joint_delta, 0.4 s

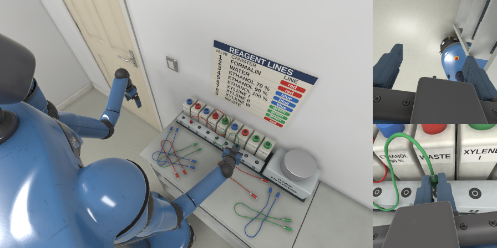R joints 11 3 83 37 -31 -44, 638 -255 105, 87 15 -47, 17 -99 0, 12. L joints 27 20 91 0 -111 -27, 500 427 162, 0 0 -100, 0 -100 0, 94. Torso joints 786. Base. Camera 109 -391 1065, 41 39 -82, 62 -78 -6

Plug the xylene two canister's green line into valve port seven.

R501505461538526456488 B500500500
